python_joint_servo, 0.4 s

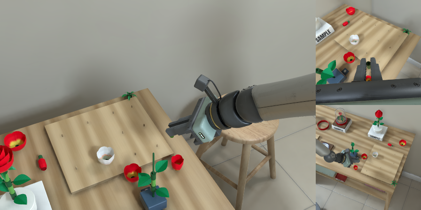R joints 5 37 -53 121 132 30 65, 440 -446 141, 53 -56 -64, -73 -68 0, 9. Torso joints 484. Base. Camera 764 122 849, -32 -64 -69, -90 44 1
arm.servo_j([0.091, 0.651, -0.933, 2.110, 2.295, 0.523, 1.129])
arm.gripper.move(0.009)
torso.move(0.484)
base.move(0.000, 0.000, 0.000)

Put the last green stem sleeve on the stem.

arm.servo_j([0.059, 0.437, -0.854, 2.057, 1.934, 0.390, 1.317])
arm.gripper.move(0.008)
torso.move(0.486)
